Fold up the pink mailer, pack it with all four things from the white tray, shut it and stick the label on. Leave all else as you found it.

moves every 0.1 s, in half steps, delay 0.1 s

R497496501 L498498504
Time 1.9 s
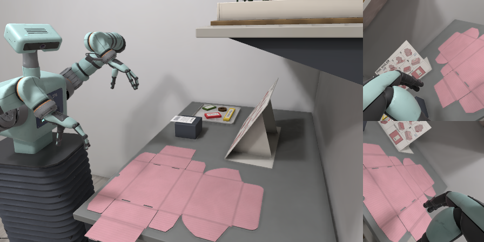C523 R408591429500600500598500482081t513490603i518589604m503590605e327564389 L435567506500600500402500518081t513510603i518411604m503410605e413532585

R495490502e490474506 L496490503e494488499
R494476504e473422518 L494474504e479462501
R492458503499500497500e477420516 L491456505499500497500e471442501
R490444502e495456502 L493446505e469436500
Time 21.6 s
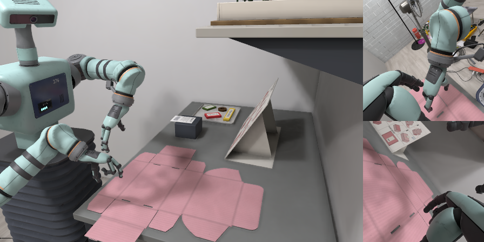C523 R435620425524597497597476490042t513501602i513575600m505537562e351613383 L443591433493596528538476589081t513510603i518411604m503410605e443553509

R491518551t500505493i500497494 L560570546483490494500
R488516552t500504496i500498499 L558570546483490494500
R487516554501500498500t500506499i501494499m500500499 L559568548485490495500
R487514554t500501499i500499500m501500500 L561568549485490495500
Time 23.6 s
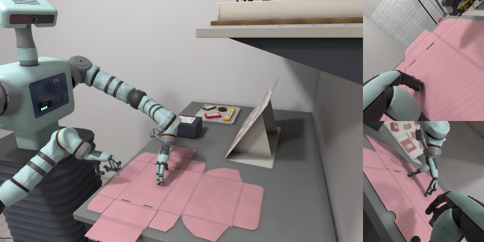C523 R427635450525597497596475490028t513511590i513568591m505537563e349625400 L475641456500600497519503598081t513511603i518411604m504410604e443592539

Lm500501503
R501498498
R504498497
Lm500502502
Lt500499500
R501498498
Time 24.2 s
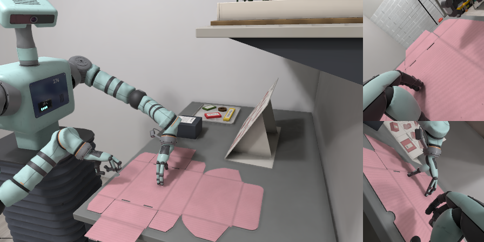C523 R427635450525597497596475490028t513511590i513568591m505537563e350625400 L475641456500600497519503598081t513511603i518411604m504410605e443592540

hold
R502504496
R507526495 L497518501
R512544493 Lt500498501
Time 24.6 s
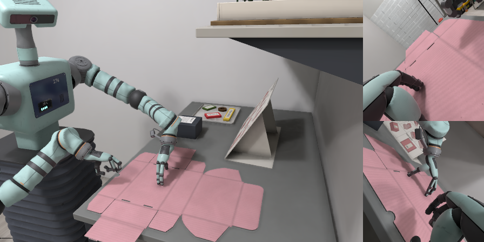C523 R427635450525597497596475490028t513511590i513568591m505537563e350625400 L475641456500600497519503598081t513511603i518411604m504410605e443592540

R512538494 L497520501
R509520495
R509508495
R512502494499502502500e512496494
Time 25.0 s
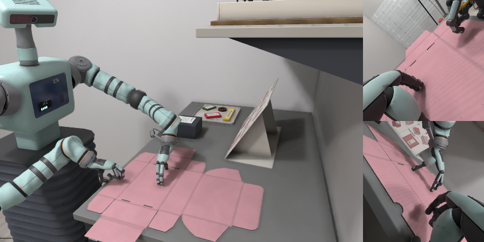C523 R430643449525597497596475490028t513511590i513568591m505537563e349624397 L475641456500600497519503598081t513511603i518411604m504410605e442592540

R512502493e512496494
R512502493500500500500 Lm500503502
hold
R509500495
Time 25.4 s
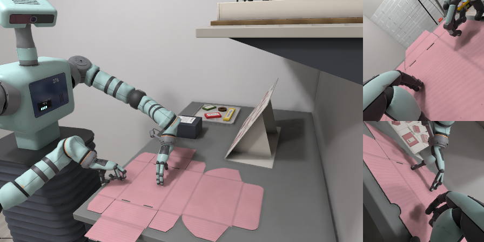C523 R431643448524597497596476489029t514510591i513568591m505537563e351624397 L475641456500600497519503598081t512511603i518411604m503410605e442592540

R509494495499500497500t499501500
R508486497500500496500 Lm502503502
R508476497499500493500 Lm502504502
R508470497500500491500t499503499 Lt502498500m503504502
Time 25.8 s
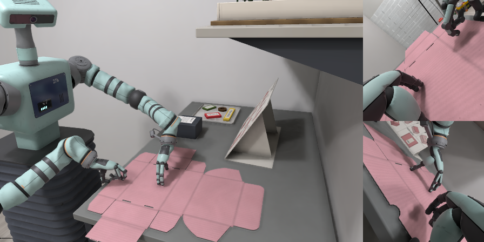C523 R432642448525597497596475489030t513509591i513568591m505537563e351623397 L475641456500600497519503598081t512510603i518411604m502409605e442592540

R511468496
R513470495499500497500 Lt503498500
R513474495 Lm503505503
R512474494t501499500
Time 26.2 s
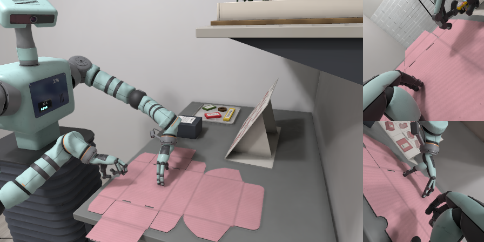C523 R434636447529596497595471489028t512512591i513568591m505537563e353623397 L475641456500600497519503598081t512511603i518411604m502409605e443592540

R512476493 Lt502497501m503506503
R509480495 Lt502497501m503507502
R489486504e499500502 Lt502496501
R468502511e482504500 Lt502495501m503507502
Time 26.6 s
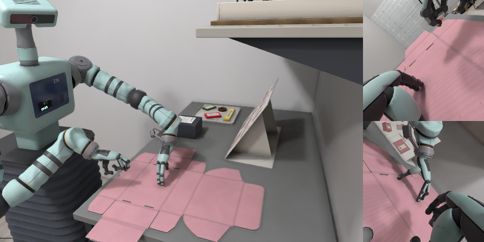C523 R436631446529596497595471490029t513511591i513568591m505537563e356623398 L475641456500600497519503598081t513510603i518411604m503408605e443592540

R462540515499500497500e461504494 Lm503508502
R467568513e454502489 Lt502494501
R484554506500500496500e472496489
R501528498500500496500 Lt502496500m502510502
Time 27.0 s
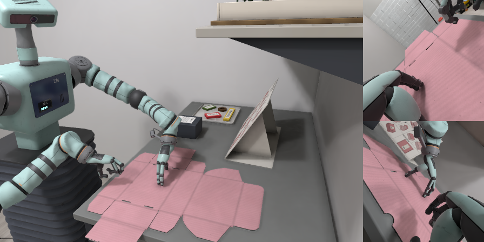C523 R429638449531595496594469490029t513511591i513568591m505537563e349624397 L475641456500600498519502598081t513509603i518411604m504408605e443592539

R509510495500500496500 Lt501497500
R512500494500500496500 Lm502511502
R515498492499500493500
R517492493498500486500 Lm502512503
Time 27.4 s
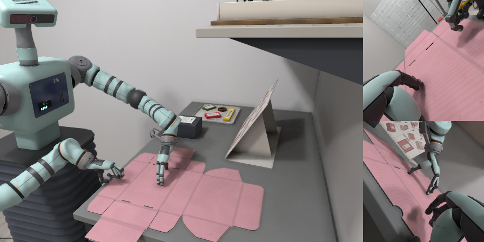C523 R430642449534594496593465490029t513511590i513568591m505537563e348623395 L475641456500600498519502598081t514510602i518411604m504408605e443592539

R512478493498500477500t499501500
R512464494497500470500 Lm502512503
R509466495495500464500 Lm503512503
R508472497496500462500t499504499e488492488
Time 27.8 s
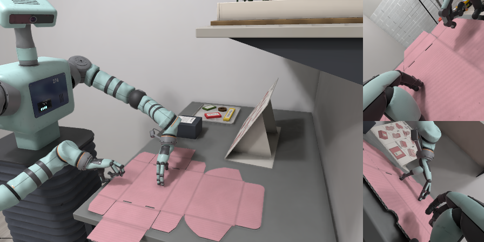C523 R433638447548587495587451490031t513508592i513568591m505537563e346622393 L475641456500600497519502598081t512510602i518411604m502409605e442592539

R505476498496500462500t500502499e490494489 Lm503512503
R506476496495500469500t501500500
R520472492 L496520505m503513503
R536468486t500499500
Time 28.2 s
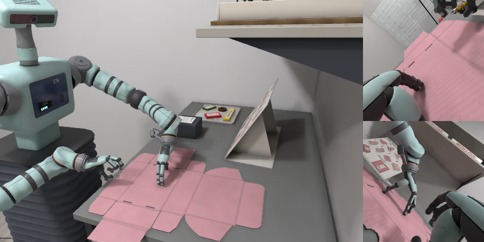C523 R435632447569572492571430492028t513512590i513568591m505537563e344621391 L475641456500600497519503598081t513509602i518411604m503409605e443592539

R546470482500500504500
R549476481501500507500e544486488 Lm502513502
R550482480502500505500e544484488 Lt500497501m502514502
R551490478501500507500e540484490
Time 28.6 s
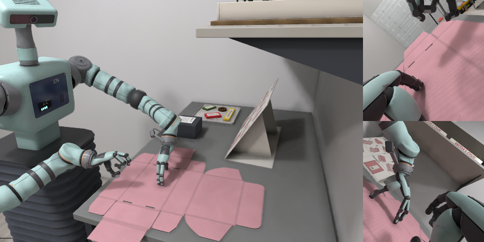C523 R444626443569572492572431492029t513511591i513568591m505537563e352619389 L475641456500600497519503598081t514509602i518411604m504409605e443592539

R550502480503500517500e546484493
R551512482503500526500e549482495
R548520483503500530500e550480497
R535520488503500526500
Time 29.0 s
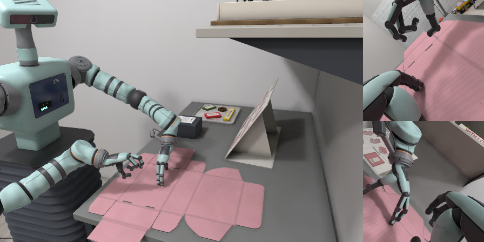C523 R455627439559580493580440491029t513511590i513568591m505537563e362615388 L475641455500600497519503598081t514510603i518411604m504410605e443592539

R499498502499500502500
R464476516497500479500 Lt499496501
R438476523497500470500e442524505 Lt499496500m502513503
R426486529497500470500e432524507
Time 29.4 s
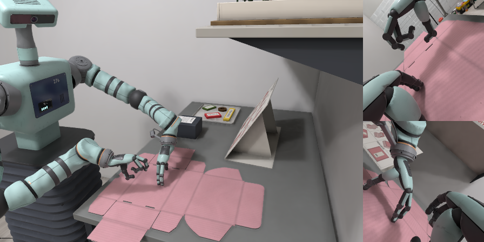C523 R456627439557582493582443491029t513511590i513568591m505537563e362615388 L475641455500600497519503598081t514510603i518411604m504410605e443592539

R422506533498500477500e431524514
R430520531498500486500e438520514 Lt499496501
R458514518e464510509
R488504506 Lm502515503
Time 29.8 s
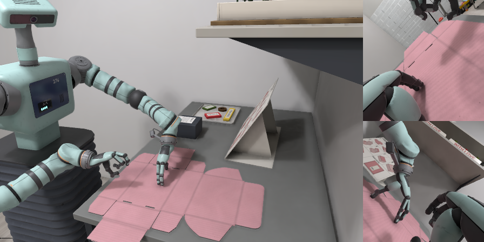C523 R440627445570571492571430492029t513511590i513568591m505537563e348620390 L475641456500600497519503598081t513509602i518411604m503409605e443592539

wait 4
Lt498496500m502515502
hold
hold
hold
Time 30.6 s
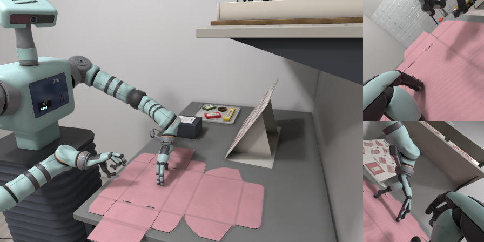C523 R438628445570571492570429492029t513511590i513568591m505537563e347620390 L475641455500600497519503598081t513509602i518411604m503410605e442592539

hold
hold
hold
hold
hold
hold
hold
hold
hold
hold
Lm502516502
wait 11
R498504517502500514500
R496510536504500529500
R495512542504498533500
R497512543504498533500
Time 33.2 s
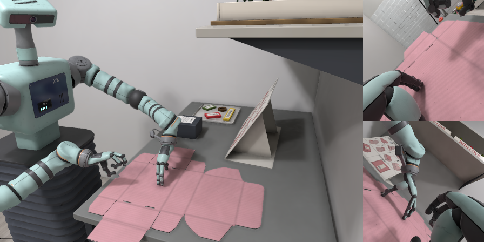C523 R437630449563578493577437491029t513511590i513568591m505537563e348622394 L475641455500600497519503598081t513509602i518411604m504410605e442592539

R497512543502498532500e528522549
R495512542502498532500e529520551
R495512542504498533500
R497512543505498531500 Lt499497501
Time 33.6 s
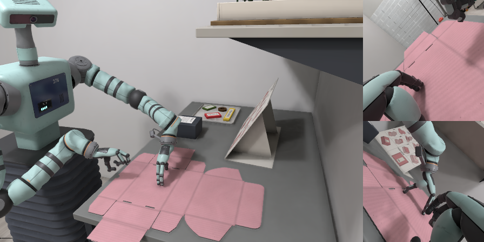C523 R436633458542591496590458492029t513511590i513568591m505537563e354627405 L475641455500600497519503598081t513509602i518411604m504410605e443592539

R504516538503498521500
R511522532501498512500
R517524530
R517524528500500504500
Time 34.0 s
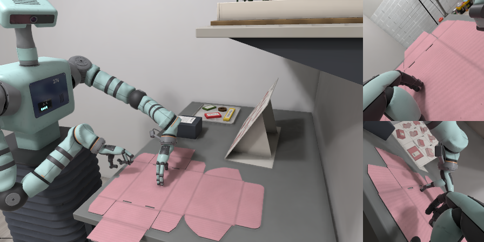C523 R436638467526597498596474492029t513511590i513568591m505537563e358630417 L475641455500600497519503598081t513510602i518411604m504411605e443592539

R512520517e513498506
R507516503e506496492
R509510495e504496491
R512502494e507498495
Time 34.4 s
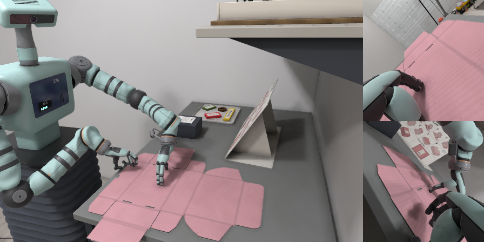C523 R438643470524597498597476492029t513511590i513568591m505537563e360630419 L475641455500600497519503598081t513509603i518411604m504411605e442592539

R512504494e508498493 Lm501514503
R512504494
R509502495
R508500497 Lt500497500
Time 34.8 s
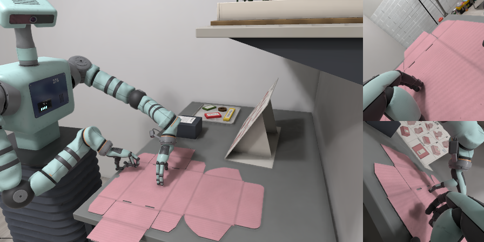C523 R440643470523597498597476492030t513510591i513568591m505537563e362629418 L475641456500600497519503598081t512509603i518411604m503411605e443592539

R508496497500500496500t500502500
R508488497 Lt501497500
R507478495499500493500t499503499 Lm502514502
R507470495498500490500t498504499 Lt502498501
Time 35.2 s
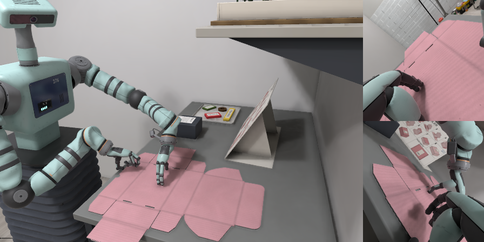C523 R441642470525597498597475492031t515509592i513568591m505537563e362629418 L475641456500600497519503598081t511508602i518411604m503411605e443592539

R512468494t497505498
R514470494t496505498 Lt503498501
R517472493 Lm503513502
R516474494t499501499 Lt504497501
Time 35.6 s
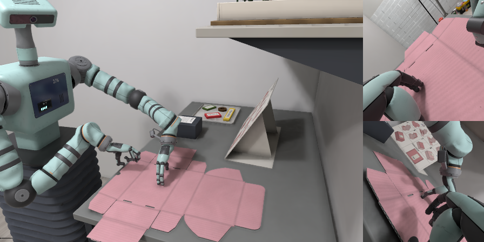C523 R442636469529596497595471492028t514511591i513568591m505537563e363629419 L475641455500600497519503598081t511509602i518411604m503412605e443592539

R514476494t501499500e516494499
R509480495t501498501e514494498 Lm502512503
R489486504 Lm502511503
R469496505
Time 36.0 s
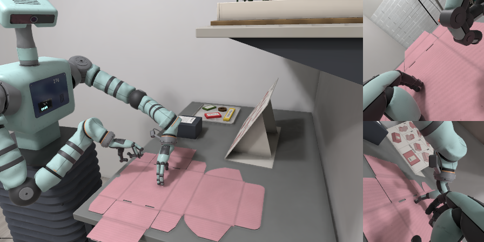C523 R445631468529596498595471493027t513512590i513568591m505537563e367628419 L475641455500600497519503598081t513509603i518411604m504412605e443592539

R457516479501500498500
R454534449e441500434 Lm501511502
R452540433499500497500e437490419 Lt503498500m501511502
R455538436e436484425 Lm501510502
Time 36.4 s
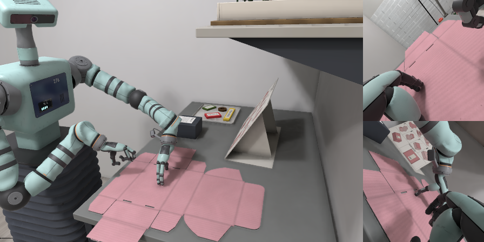C523 R437634463530595498595470492028t513511591i513568591m505537563e358629413 L475641456500600497519503598081t513508603i518411604m504411606e443592539

R472522462e461486457
hold
Lm501509502
R502498501
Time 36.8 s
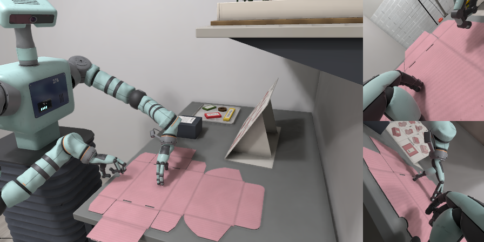C523 R431640454531595498595469493028t513511591i513568591m505537563e349626402 L475641456500600497519503598081t513509602i518411604m504412605e442592539

Lm501508502
hold
hold
hold
Lm501507502
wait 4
Lm500506502
hold
hold
R507512495501502507500
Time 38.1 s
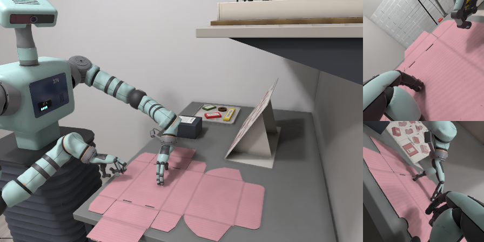C523 R431639454531595497595469493028t513511591i513568591m505537563e349626402 L475641456500600497519503598081t513508602i518411604m504411605e443592539

R511524490502504514500 Lm500505502
R513518491
R513506491500502504500
R512504493t499500500
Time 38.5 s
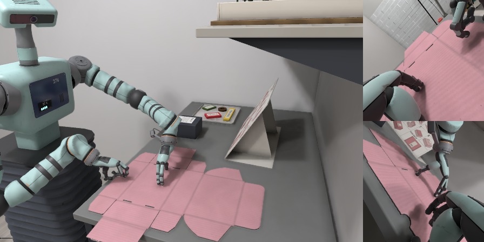C523 R433643453525597498596475491028t513511591i513568591m505537563e351627403 L475641456500600497519503598081t513508602i518411604m503411605e443592539

R512502494
hold
hold
Rt498502499 Lm502505502
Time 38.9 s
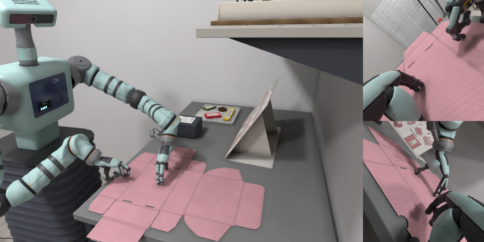C523 R434643452523597498597477490030t513510591i513568591m505537563e352627404 L475641456500600497519503598081t512508602i518411604m503411605e443592539

Lt504499500
Lm502504502
hold
Rt499503499 Lt505499501
Lm502504502
hold
Rt499503499
Lm503504502
Rt499503499
hold
Rt499504499 Lm503503502
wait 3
Lt503499500
hold
hold
R511500496
R511498496
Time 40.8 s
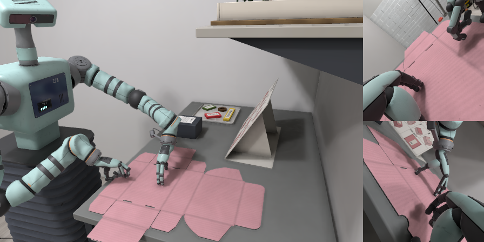C523 R434643452523597498597477490029t513511591i513568591m505537563e352627404 L475641456501600497519503598081t514508603i518411604m503410605e443592539

R511492496500500496500 Lt503499500m504503502
R509486495501500494500
R509480495499500493500
R508478497
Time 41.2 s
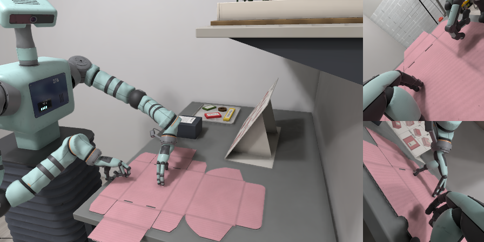C523 R434642452525597498596475490029t513510591i513568591m505537563e352627403 L475641456501600497518503598081t514507603i518411604m503410605e443592539

R508486497t499505497
Lm505504501
R507496499 Lt502499500
Re508496493 Lm505505501
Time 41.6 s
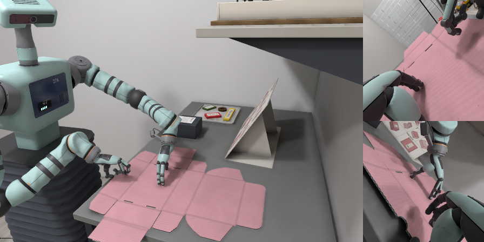C523 R435639452527596497596473490029t513511591i513568591m505537563e352627403 L475641456501600497518502598081t513507603i518411604m503409605e443592539

Lt503499500
Rt499504497
hold
hold
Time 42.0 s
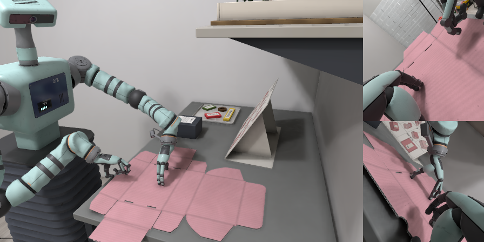C523 R435639452527596497596473491028t513511591i513568591m505537563e353626403 L475641456501600498518502598081t513508602i518411604m503409605e443592539

Lm505506502
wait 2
Lm505506503
Lm505507503
hold
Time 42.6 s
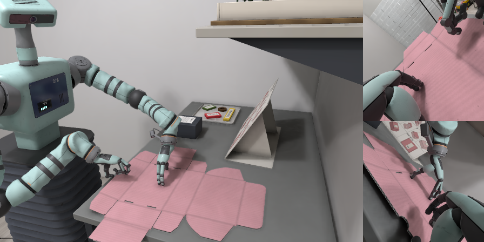C523 R435639452527596497596473491028t513512590i513568591m505537563e353626403 L475641456501600498518502598081t513508602i518411604m503409605e443592539

Rt500503498
hold
Rt500502498 Lt504499500
hold
Rt500499500 Lm504508502
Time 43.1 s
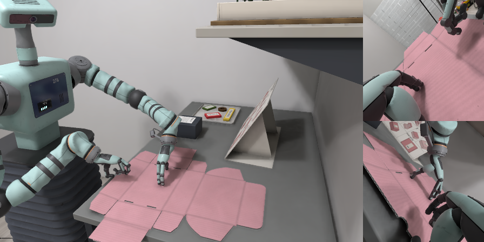C523 R435639452527596497596473490026t513513590i513568591m505537563e353626403 L475641456500600497518503598081t514508602i518411604m504409605e443592539

Rt500497501 Lm502508502
Lt501499501
hold
Lt500498500m501508502
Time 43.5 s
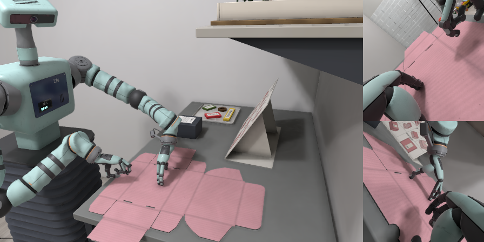C523 R436639452527596497596473490028t513512590i513568591m505537563e353626403 L475641456500600497519503598081t515508602i518411604m506410605e443592539

R501496498 Lt500498500
R504486497499498497500 Lm500508502
R506478496500498496500 Lt500498500
R509476495 Lt499498500
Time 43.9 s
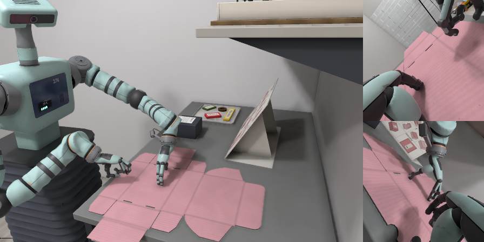C523 R436638451528596497596472491028t513511590i513568591m505537563e354626402 L475641456500600497519503598081t515508602i518411604m505409605e443592539

R512476494 Lm500509502
R514476494
R515478496
R516480494 Lm500509503
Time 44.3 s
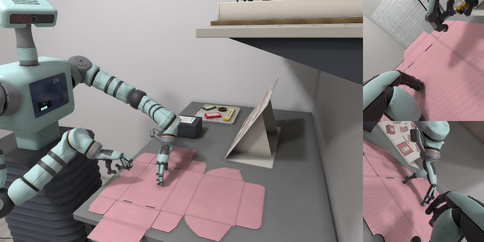C523 R438633450529596498595471491028t513511590i513568591m505537563e356625403 L475641456500600497519503598081t514508602i518411604m505410605e442592539

R511482496 Lt499498501
R489486504 Lm499510503
R467502509e478506500
R454542504499500497500e450500478
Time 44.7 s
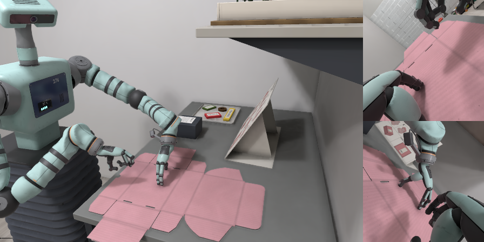C523 R439629450529596497595471491028t513511590i513568591m505537563e358626404 L475641456500600497519503598081t514508602i518411604m504410605e442592539

R453568497e436494467
R471546495501498498500e458494477 Lt499498500
R492516498e486498491
hold
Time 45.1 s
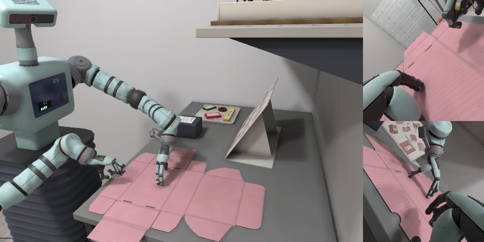C523 R430639450531595497595469492028t513511590i513568591m505537563e348625399 L475641456500600497519503598081t513508602i518411604m503410605e443592539

hold
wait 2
R503500499
hold
hold
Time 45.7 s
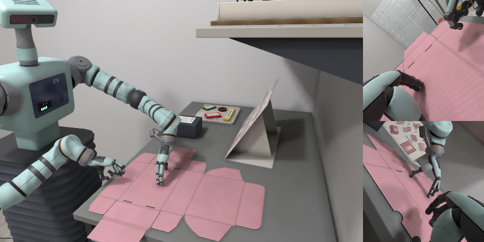C523 R430640450531595498595469492028t513511590i513568591m505537563e348625399 L475641456500600497519503598081t513508602i518411604m504410605e443592539

R503498499 Lm500510502
hold
hold
Lm499511502
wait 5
Lm500511503
hold
hold
R490500489 L488520497
R478502476499498502500 L475520488506498501500
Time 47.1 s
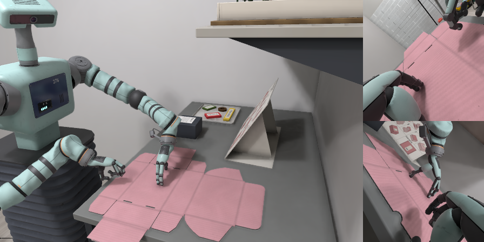C523 R430640450531595498595469492028t513511590i513568591m505537563e348625399 L474641455500600497519503598081t513508602i518411604m503410605e443592539

R472502471499496502500 L468520483506496501500
R469502472501496503500 L467520482507496499500m502507502
R471502473 L465518481508496502500m502505502
R474502472499498502500e473472465 L467518482t501498500m503504502
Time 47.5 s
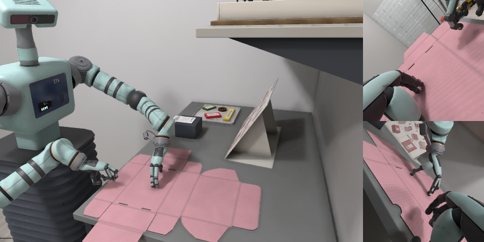C523 R424640444529596498595471494028t513511590i513568591m505537563e341621392 L469641451501600497516503599081t512508602i518411604m502415605e442593540

R473502474499496502500 L468518483506498501500m503502502
R473504474501496503500 L468518484506496501500m503501502
R471502473501496503500 L466518484508496502500m503499502
R473502474 L468516484m502498502
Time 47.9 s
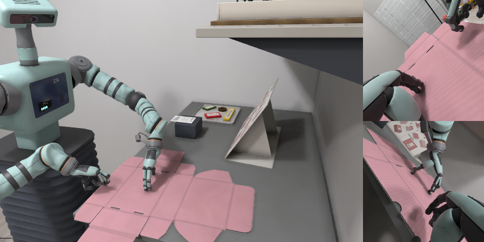C523 R418641438528596499596472497028t513511590i513568591m505537563e335615384 L463641447500600497513503599081t513507602i518411604m503416605e441594538

R484500483499498502500 L480516490m502497502
Lt501500501
Lt501499501m502498502
Lm501498501
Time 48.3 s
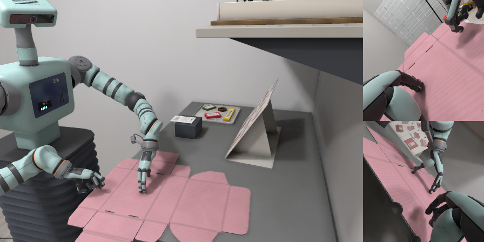C523 R415642435527596499596473498028t513511590i513568591m505537563e331611380 L460640445500600497512503599081t513506602i518411604m504413606e441594537

L496518503m501497501
L497518501506500501500t500501500
Lm501497501
Lm500497500
L496518503m500496500
hold
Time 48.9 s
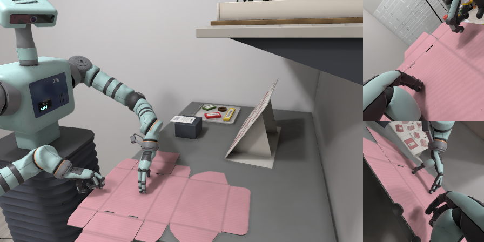C523 R415642435527596499596473498028t513511590i513568591m505537563e331611380 L459640445500600497512503599081t513505603i518411604m504412606e441594537

Lm500496500
Lm500495500
hold
hold
Lm500495500
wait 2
Lm500495499
Lm500494499
hold
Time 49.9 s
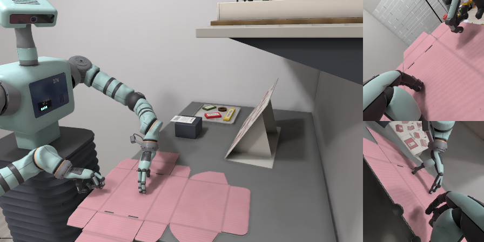C523 R415642435527596499596473498028t513511590i513568591m505537563e331611380 L459641445500600498512502599081t513504603i518411604m504411605e441594537

R504506502501500498500 Lm499495500
R509522504 Lt501502499
R513524504499502493500
R518510500500502487500
